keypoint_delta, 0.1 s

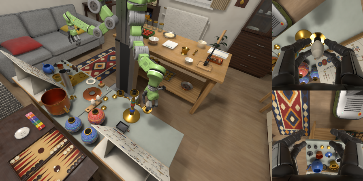R -591 701 1316, 0 100 0, 87 0 -50, 65, tips 18 -40 146, 18 40 146, -18 40 146, -18 -40 146. L 142 635 492, 2 100 0, 37 0 -93, 31, tips 18 23 147, 18 -23 147, -18 -24 147, -18 24 146. Base. Camera 883, 7 72 69, 100 -10 0

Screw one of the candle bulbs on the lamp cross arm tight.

R500500500496500502504500498t500500500i500500500m500500500r500500500 L500500499517500520483500484i500500500r500500500
